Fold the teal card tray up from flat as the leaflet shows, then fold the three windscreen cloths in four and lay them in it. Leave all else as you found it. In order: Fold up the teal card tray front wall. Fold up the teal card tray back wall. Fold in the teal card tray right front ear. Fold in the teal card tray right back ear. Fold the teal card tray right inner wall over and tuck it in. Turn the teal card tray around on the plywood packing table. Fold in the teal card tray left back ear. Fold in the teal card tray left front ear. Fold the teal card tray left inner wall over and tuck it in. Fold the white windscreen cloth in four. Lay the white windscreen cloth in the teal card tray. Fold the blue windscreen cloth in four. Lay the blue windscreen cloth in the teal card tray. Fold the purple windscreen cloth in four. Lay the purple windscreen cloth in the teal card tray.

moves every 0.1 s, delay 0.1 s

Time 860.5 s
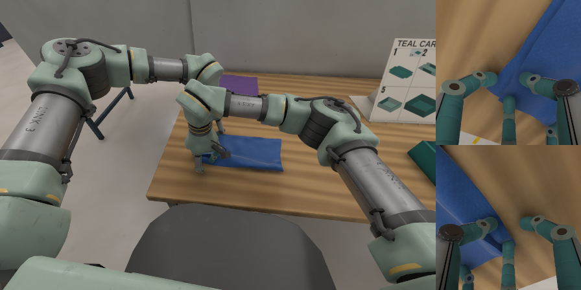C549 R493617335500600502405500470034t500475646i522513647m479512646e561563318 L497617367500600500583500444035t500525647i522487646m477488647e438541334 E509549

L502501507
Rt500499500m498501502 L501501508
L501501508m502497500
L501501507
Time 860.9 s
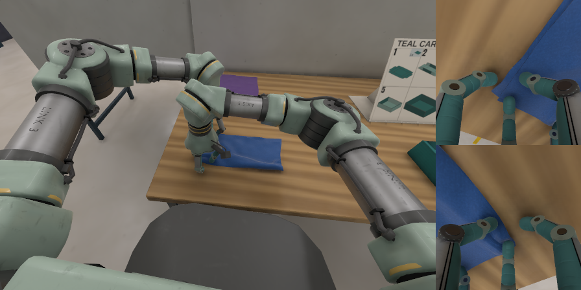C549 R493617335500600502405500470034t500475647i522513647m479512646e561563318 L497617370500600500583500444035t500525647i522487646m477488647e439541334 E509549

L501501506m503497500
hold
L501501503
Rm497502502
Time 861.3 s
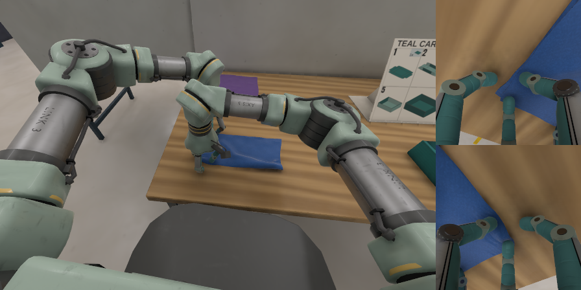C549 R493617335499600502405500470035t500474647i522513647m479512646e561563318 L497617371500600499583500444035t500526647i522487646m477487647e440541334 E509549

Lm503498500
hold
Lm503498500
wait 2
Rm496503502 L501499500
L501498500
R501503498 L501495500
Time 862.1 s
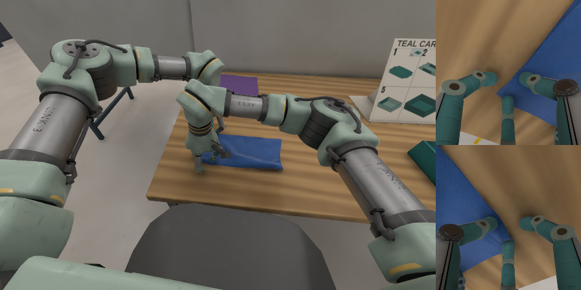C549 R493617335499600502405500470035t500474647i522513647m479512646e561563318 L498617372500600500583500444035t500526647i522487646m479486647e440541334 E509549

R501502498 L501491499
R501498498 L501487499
R502495498 L501485498m498502500
R502494498m496503502 L501487499
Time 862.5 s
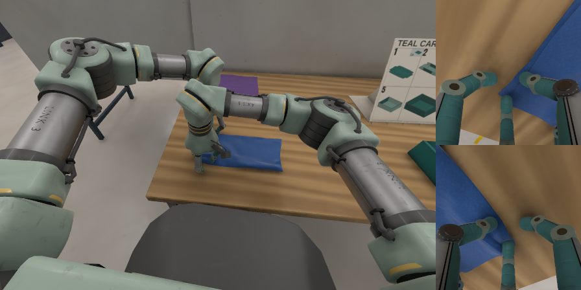C549 R489616331500600501405500469035t500474647i522513647m478513647e558561315 L494613368500600500583500444034t500525647i522487646m480485647e437538330 E509549

hold
Rt500501500
Rm501499499
Rm503498499
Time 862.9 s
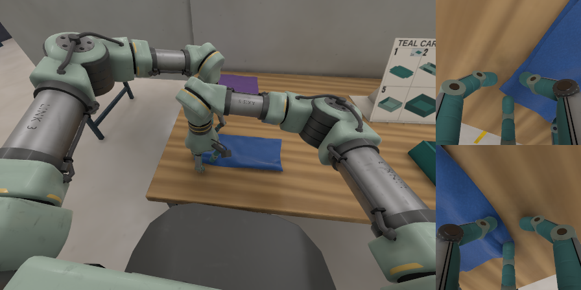C549 R490615331500600501405500469037t500475647i522513647m475515648e558560315 L494611368500600500583500444035t500525647i522487646m478487647e437537330 E509549

hold
hold
R501491499t500495500i504502500m497501499 L501494498t500505500i505498500m495498500
R502484498t500487500i511506500m489506499 L502489498t500513500i512494500m488494500
R505479498500499500500 L505486497500501500500m489494500
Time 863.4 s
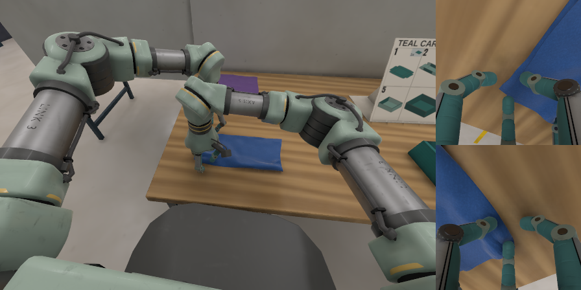C549 R490613331500600500405500470043t500470647i525515647m475515647e558559315 L494610368500600500583500444044t500530647i526485646m474485647e437536330 E509549

R509480497500498500500 L509486497500502500500
R516482497500497500500t500497500 L517488495500503500500i503498500
R523485496500497500500 L524489494500503500500
R530487495500497500500 L531491492500504500500
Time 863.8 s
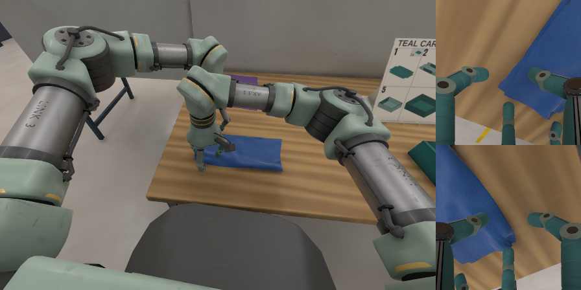C549 R493608330500600500406500467060t500462647i533519647m467519646e561555315 L498607367500600500581500442060t500538647i533481646m467481647e440534330 E509549

R534488494500496500500 L536492492500504500500
R536491493 L537494492
R535494493500497500500 L536496492500503500500
R534498494 L534499493
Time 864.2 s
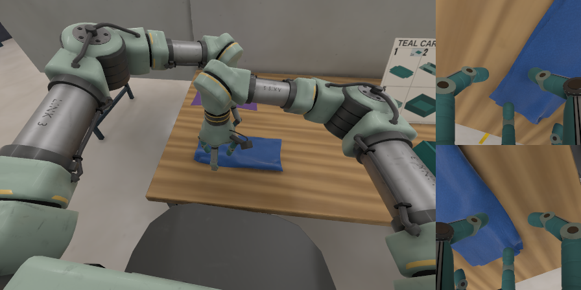C549 R502606330500600501407500463061t500462647i533519647m467519646e570554316 L507606367500600500580500440061t500538647i533481646m467481647e447534331 E509549

R532501495 L533501494
R531503495 L531503494
R529505495 L529505495
R524505495 L524505495
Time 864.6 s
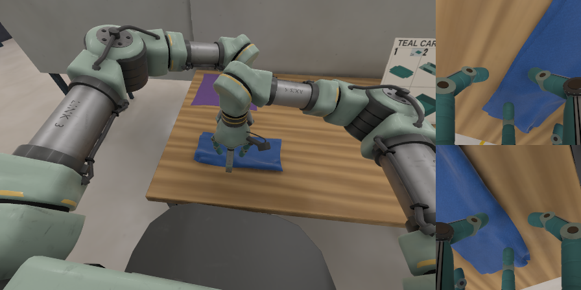C549 R511607328500600501407500462061t500462647i533519647m467519646e579554314 L516607365500600499579500439061t500538647i533481646m467481647e456536330 E509549

R518505496 L518504496501500500500
hold
R505501498
hold
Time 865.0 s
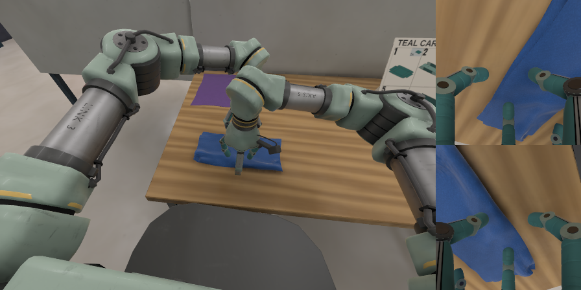C549 R516608328500600501407500462061t500462647i533519647m467519646e583555312 L521608364500600500579500439061t500538647i533481646m467481647e460537330 E509549

L500499499
hold
L500499499
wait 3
R498499500 L498499498
hold
hold
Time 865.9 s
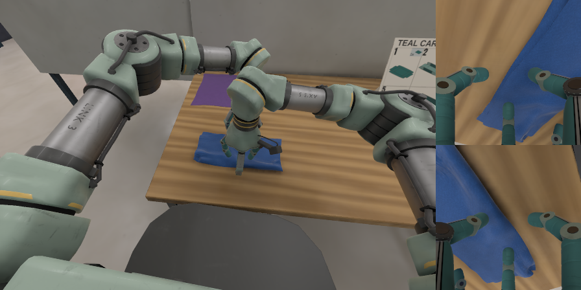C549 R516608328500600501407500462061t500462647i533519647m467519646e584555312 L521608365500600500579500439061t500538647i533481646m467481647e460537330 E509549

hold
hold
R500500498t500499500i501501500m499500500 L500501498t500501500i501499500m499499500
R500503498 L501503497
R501508497t500499500 L502508496500501500500
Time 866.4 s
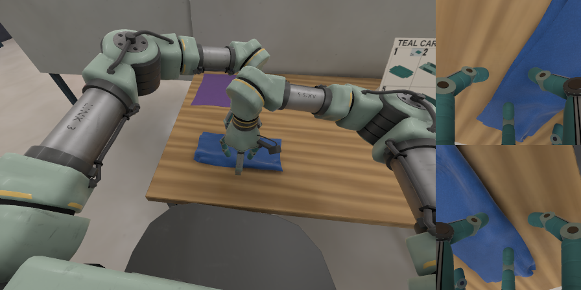C549 R516608328500600501407500462061t500461647i533519647m466519646e583556312 L521608364500600500579500439061t500539647i533481646m466481647e460537330 E509549

R501512497500501500500 L503512495
R502514497 L503514495500502500500
R501514497 L502514495
R501513498500501500500 L501513497
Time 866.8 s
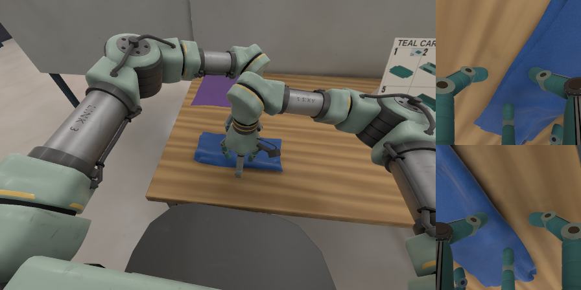C549 R516612327500600501407500463062t500461647i534520647m466519646e584559312 L521612363500600500579500438063t500539647i534480646m466480647e460540331 E509549

R500512498 L500512498
R500510499 L500510498
R500509499 L499508498
R500506499 L500505499
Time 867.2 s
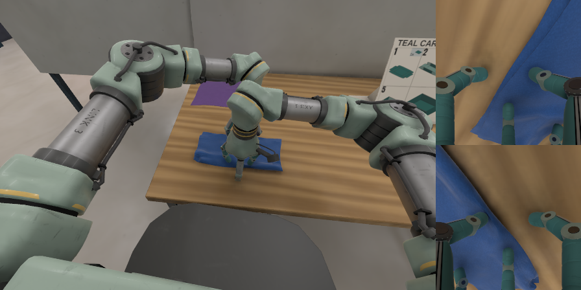C549 R516616327500600501407500463062t500461647i534520647m466519646e584561312 L522616363500600500578500438063t500539647i534480646m466480647e461542331 E509549

L499503499
R500502499t500499500
hold
Rm500501501
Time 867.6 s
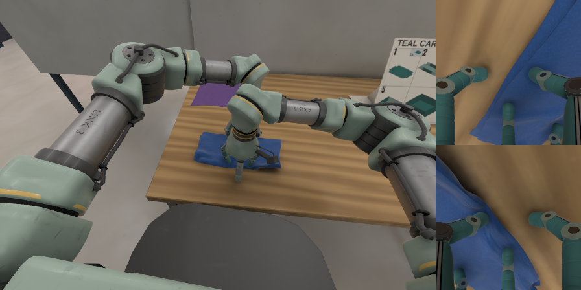C549 R517616330500600501406500465062t500461646i534520647m466519646e585561313 L523616366500600500577500437062t500539647i534480646m466480646e462542335 E509549

Lt500501500
Rt500498500i501500500
hold
Rm499502501
Rt500502501i497498500m503499501 Lt500497500i498501500m502501500
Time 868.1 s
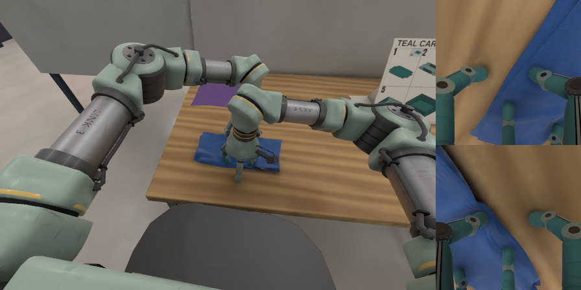C549 R517616330500600501406500465063t500460646i534520647m466519646e585561314 L523616366500600500577500437063t500540646i534480646m466480646e462542335 E509549

R500501500t500511500i490494500m510495500 L500502498t500489500i490506500m510505500
R500502501t500511500m510494500 L500502497t500489500
R500502501t500513500i489494500m511494500 L499502496t500488500i490506500m510506500
R500502501t500504499i496498499m505498499 Li496502500m509505500
R500502501t500511496i487493494m514493494 L498503497i496502500m504502500
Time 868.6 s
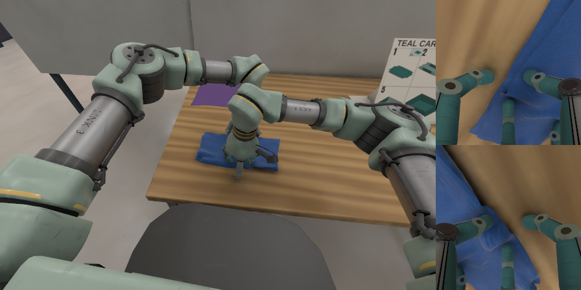C549 R517616331500600502406500465041t500471647i524513647m474514647e585561314 L523616365500600500577500436042t500529647i524486646m474485646e461542335 E509549

R500502501t500519492i479488489m523488489 L498503497t500501500i497502500m504502500
R500501502t500520492i478487488m524487488 L498503497t500497499i497502499m503501499
R500499502i485491492m515491492 L498502496t500489496i488507495m513507495
R500498503t500507498i492496497m509495496 L498502495t500482493i481511489m520511490
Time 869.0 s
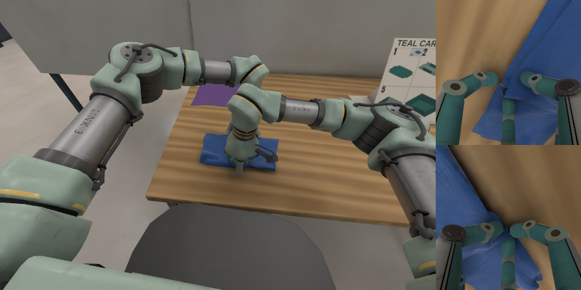C549 R517617332500600501406500465004t500487640i507503638m491504639e585561314 L523616364500600500577500436034t500526646i520488646m478488646e461542335 E509549

R500498502t500503500i495499500m505498499 Lt500482492i479512488m521512488
R500499502t500501502i499501502m502500501 L498500496t500488495i486508492m515508492
R500499502t500500502i500502503m501501502 L499499496t500495499i494503498m507503498
Rt500499502i502502503m499501502 L499499496t500499501i498500501m502500501
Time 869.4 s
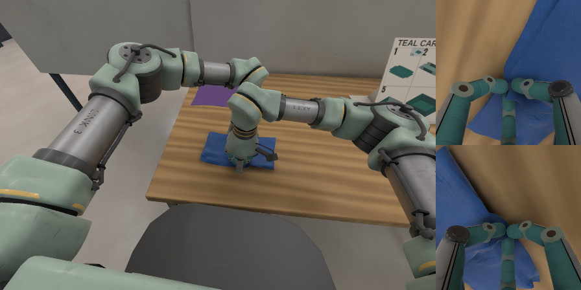C549 R517617330500600500407500464005t500488642i507503641m491505641e584561312 L521617361500600500578500438006t500513641i508496640m491496640e459542331 E509549

Rt500498502i502502503m498501503 Lt500501502i501499502m500499502
Rt500497502i503502502 Lt500502502i502498503m498498503
Ri503502502m497502502 Li503498503m497498503
Rt500497502 Lt500503502
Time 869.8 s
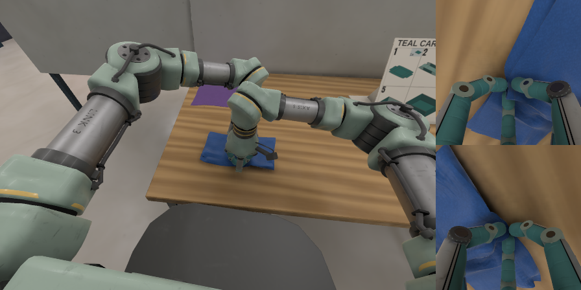C549 R517617330500600501407500464009t500487644i510506644m489506644e584561312 L521617360500600500578500438009t500513643i511494644m489494643e459542331 E509549

Rt500497502i502501501m498501501 Lt500503502i502498501m497498502
Ri502501501m498501501 Li502498501m497498502
Rt500496502 Lt500498503m505503500
Rm498501501 Lt500488496m510506493
Ri501501501 Lt500487495m510506494
Lt500485493m510506493
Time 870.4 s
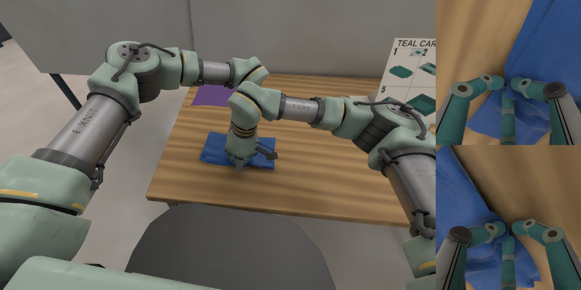C549 R517617333500600501406500465012t500486645i512507646m487507645e584561314 L522617363500600500577500436008t500510644i513492645m492494643e460542335 E509549

Rm498501501 Lt500486493m510507493
Lt500486493m509508493
Lt500485492
hold
hold
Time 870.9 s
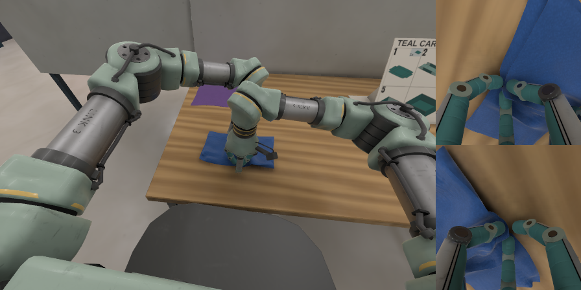C549 R517616333500600501406500465013t500486645i513508646m487508645e584561314 L522617363500600500577500436007t500504643i514491645m492489642e460542335 E509549

Lm508510493
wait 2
Lm507510494
Rt500511497m511494494
Rt500514495
Rt500514494m511494493
Rt500514493m510493493
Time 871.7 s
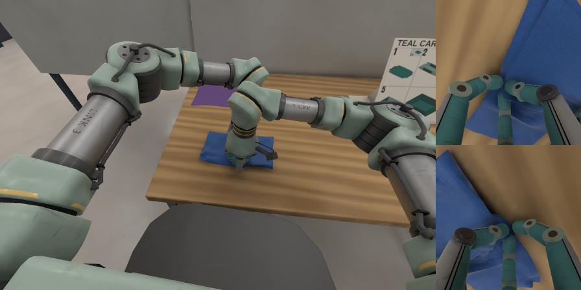C549 R517617333500600501406500465006t500493643i513508646m492507643e584561314 L522617363500600500577500436006t500504643i514491645m492489642e460541335 E509549

Rt500514492
Rt500514492
Rm509491493
hold
hold
Rm508490493
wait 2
R500499499m508490494 L499499499
R500498499 L499498499
R500495499 L499494499
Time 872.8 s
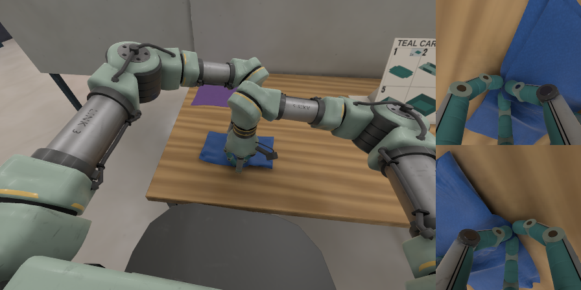C549 R517617330500600500407500464005t500497642i513508646m492511642e584561312 L521617360500600500578500438006t500503643i514491645m492489642e459542331 E509549

R500491499e500500500 L500491499
R500486499 L500486499
R499483499 L500483498
R499481499 L500480498
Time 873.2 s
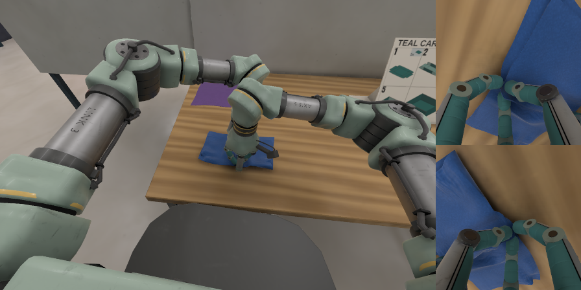C549 R517614330500600501407500464005t500497642i513508646m492511642e584560312 L521614360500600500578500438006t500503643i514491645m492489642e459540331 E509549

R499478499 L499478499
R500475499 L499475499
R500472499 L499473499
R500470499 L500471499
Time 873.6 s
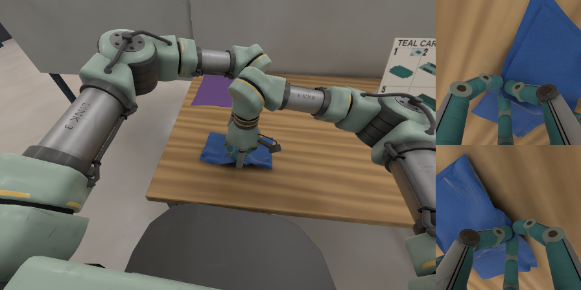C549 R517608330500600501407500464005t500497642i513508646m492511642e584556312 L521608360500600500578500438006t500503643i514491645m492489642e458536330 E509549

R500470499 L500470499
R499474499 L500473499
R500479499 L500479499
L500487499
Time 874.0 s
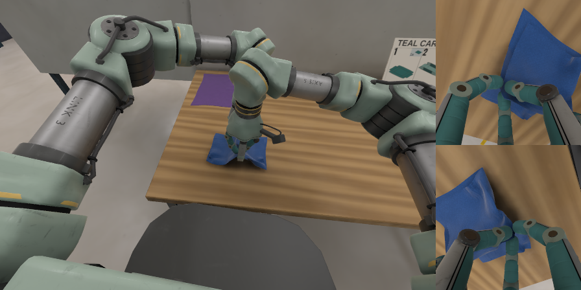C549 R517600330500600501407500464005t500497642i513508646m492511642e584550312 L521600360500600500578500438006t500503643i514491645m492489642e458531329 E509549

R500493499 L500493499
hold
hold
hold
R499495499 L499495498
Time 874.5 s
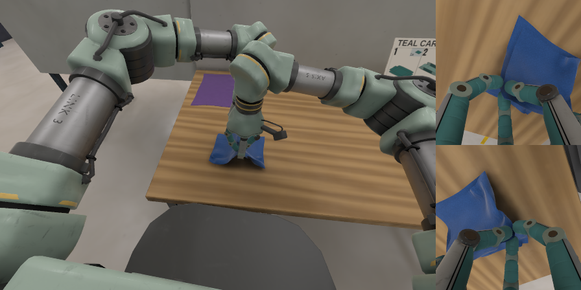C549 R517598330500600500407500464005t500497642i513508646m492511642e584549312 L521598360500600500578500438006t500503643i514491645m492489642e459530329 E509549

R499491499 L499491498
R499483499 L499483499
R500476498 L499476499
R500470498 L499470499
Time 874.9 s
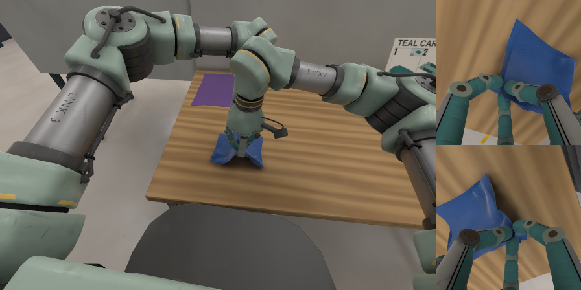C549 R517595330500600500407500464005t500497642i513508646m492511642e583546312 L521595360500600500578500438006t500503643i514491645m492489642e458528328 E509549

R500466498 L500467498
R500465499500497500500 L499464498500497500500
R501463499500494500500 L498464499500495500500
R504465499500491500500 L495464499500491500500
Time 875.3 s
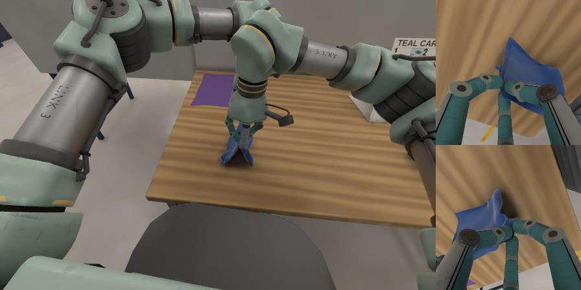C549 R517585330500600501408500462005t500497642i513508646m492511642e583539311 L521585360500600500579500439006t500503643i514491645m492489642e459522326 E509549

R505467498500489500500 L494467500500489500500
R507473498500487500500 L493472500500486500500
R508478499500484500500 L492478500500484500500
R509482501500482500500 L492483500500482500500
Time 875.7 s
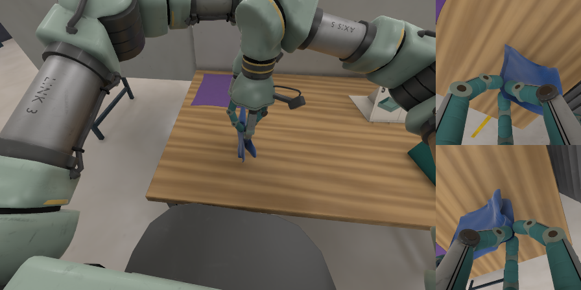C549 R519576330500600500413500450005t500497642i513508646m492511642e584532309 L519576360500600500586500450006t500503643i514491645m492489642e458517324 E509549

R509485502500481500500 L491485500500481500500
R510486503500481500500 L491486500500480500500
R511487504500480500500 L490487500500480500500
R512488506500480500500 L490488500500480500500
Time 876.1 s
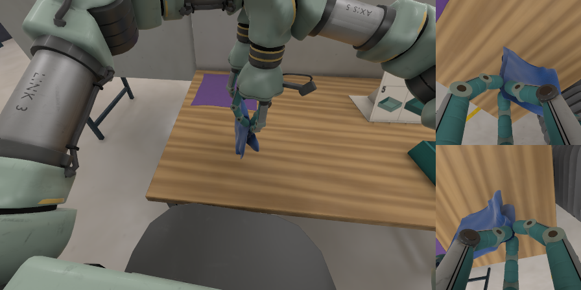C549 R522572331500600500425500434005t500497642i513508646m492511642e586528307 L517572361500600500595500468006t500503643i514491645m493488642e457514324 E509549

R512489507500480500500 L490489500500481500500
R512490508500481499500 L490490499500481500500
R512491508500481499500 L491491499500481500500
R512491509500481500500 L491491499500480500500
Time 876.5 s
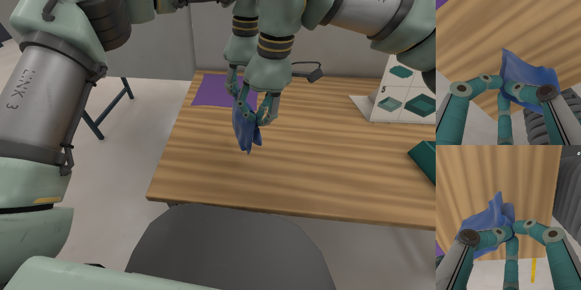C549 R525569334500600500440500420005t500497642i513508646m492511642e588524306 L514569361500600500599500488006t500503643i514491646m493488642e454513323 E509549

R512492509500480500500 L491492500500480500500
R512492510500480500500 L492492500500480500500
R511492510501480500500 L492493500500480500500e497502501
R510493511501481500500 L493493500500481500500e498503501
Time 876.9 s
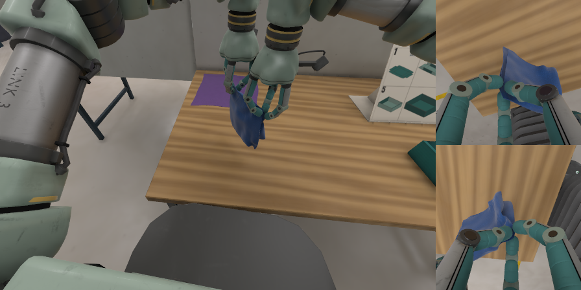C549 R529567337500600500457500410005t500497642i513508646m492511642e590521304 L512567361500600500600500508006t500503643i514491646m493488642e452512323 E509549

R509493511501481500500 L494493499500481500500
R508493511500481500500 L495494499501481500500
R508493511500480500500 L496493499501480500500
R507494511500480500500 L497493498500480500500
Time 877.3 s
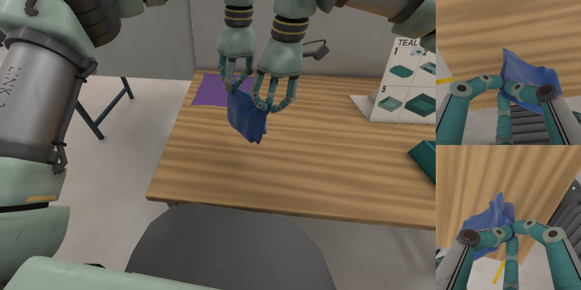C549 R532565341500600500476500403005t500497642i513508646m492511642e590519303 L510566361500600500596500528006t500503643i514491646m493488642e451511322 E509549

R507494511500480499500 L497493498500480500500
R507494512500481499500 L497494498500481500500
R506494513500481500500 L497494497500481500500
R506494514500481500500 L497495497500481500500
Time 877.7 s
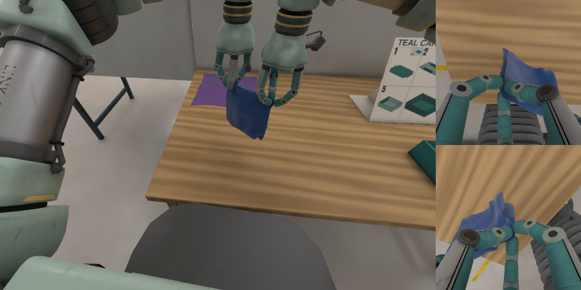C549 R534564344500600500496500400005t500497642i513508646m492511642e589517302 L509564361500600500588500547006t500503643i514492646m493488642e451511322 E509549

R506494514501480500500m507489494 L498495496500480500500
R506495515501480500500 L498495496500480500500
R506495515501480500500 L498495496500480500500
R506496516500480500500 L497496496500480500500
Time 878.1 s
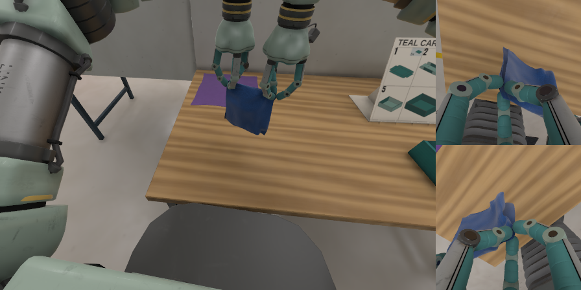C549 R536563349500600500517500401005t500497642i513508646m492511642e587515302 L509563360500600500577500564006t500503643i514492646m493488642e450510322 E509549

R506496516500481500500 L497496496500481500500
R505496516500481500500 L498497496500481500500
R504496516501482500500 L498497496500482500500
R503497513501485500500 L499497496500485500500
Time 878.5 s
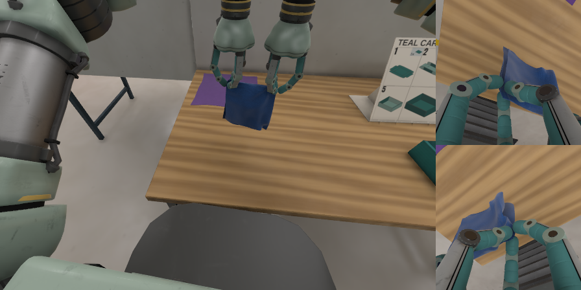C549 R538562354500600500536500407005t500497642i513508646m492511642e585514303 L508562360500600500562500578006t500503643i514492646m493488642e449510322 E509549

R502498509501489500500 L499498496500489500500
R501498505
hold
hold
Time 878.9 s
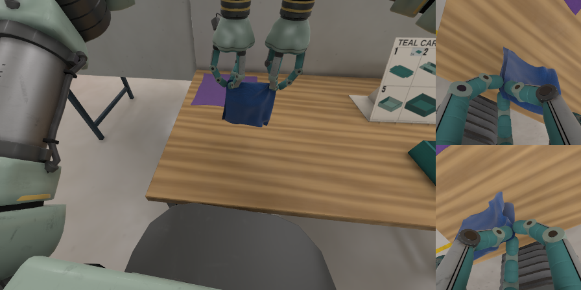C549 R538562357500600501545501411005t500497642i513508646m492511643e583514303 L508562359500600500555500584006t500503643i514492646m493488642e449510322 E509549

R500499499500499500500 L500498499500499500500
hold
hold
hold
hold
